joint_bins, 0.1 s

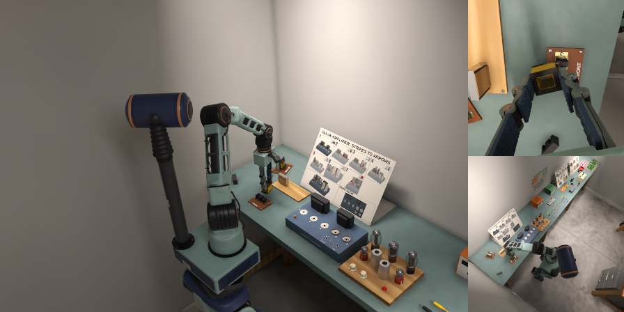R joints -52 32 -32 107 23 48 84, 452 211 109, 0 1 -100, -97 -23 0, 39. Torso joints 384. Base. Camera -714 -1066 1420, 51 66 -55, 74 -66 -10

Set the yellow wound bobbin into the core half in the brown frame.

122 128 125 132 131 125 145 61 128 128 128 128
